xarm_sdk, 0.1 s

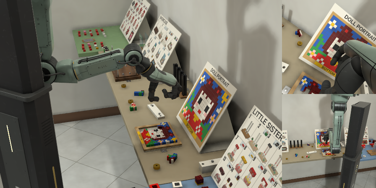R 368 -316 150, 4 1 -100, 70 -72 2, 29, tips 22 23 129, 22 90 131, 8 53 90, -13 48 80. Base. Camera -1015 -1132 940, 75 51 -43, 54 -84 -5
arm.set_servo_cartesian([367.6, -316.0, 149.7, 178.9, -2.1, 44.1])
arm.set_gripper_position(217)
arm.move_thumb(22.0, 22.6, 129.1)
arm.move_index(22.1, 89.7, 130.9)
arm.move_middle(7.9, 52.5, 89.6)
arm.move_ring(-13.4, 48.5, 79.6)
base.move(0.0, 0.0, 0.0)

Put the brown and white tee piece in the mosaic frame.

arm.set_servo_cartesian([421.8, -299.0, 155.9, 180.7, -2.1, 44.5])
arm.set_gripper_position(219)
arm.move_thumb(22.1, 22.8, 129.1)
arm.move_index(22.2, 89.0, 130.8)
arm.move_middle(8.0, 52.5, 89.7)
arm.move_ring(-13.4, 48.3, 78.8)
